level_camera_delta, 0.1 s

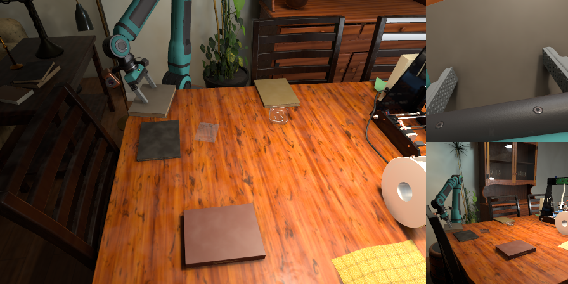R -281 643 978, 43 90 -6, -14 0 -99, 110. Camera 680, 0 69 72, 100 0 0

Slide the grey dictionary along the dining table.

R480507499500501502500
